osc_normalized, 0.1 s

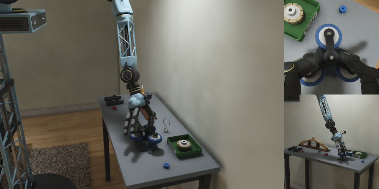R 670 -194 115, 23 -49 -84, -86 -50 6, 26, tips 0 -27 176, 30 111 167, 0 22 178, -30 111 167. Camera 448 -1281 743, 17 91 -38, 98 -18 1

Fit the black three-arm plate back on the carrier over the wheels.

[0.000, 0.000, 0.000, -0.001, -0.001, 0.007, 0.84, 0.000, 0.000, 0.000, 0.000, 0.000, 0.000, 0.000, 0.000, 0.000, 0.000, 0.000, 0.000]
